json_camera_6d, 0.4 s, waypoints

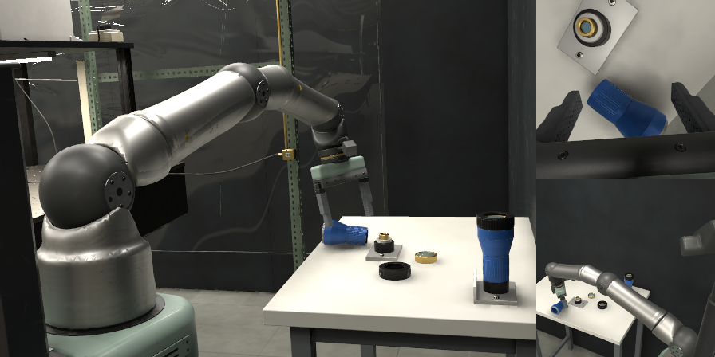R 175 81 1482, 22 97 3, -91 22 -36, 91. Base. Camera 410, -7 -98 -16
{"arm": {"position": [0.175, 0.081, 1.482], "rotation": [0.360, -0.057, -0.931, -0.906, 0.218, -0.364], "gripper": 0.091}, "base": [0.000, 0.000, 0.000]}

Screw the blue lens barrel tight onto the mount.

{"arm": {"position": [0.141, 0.075, 1.512], "rotation": [0.822, -0.239, -0.516, -0.440, 0.307, -0.844], "gripper": 0.105}, "base": [0.000, 0.000, -0.001]}
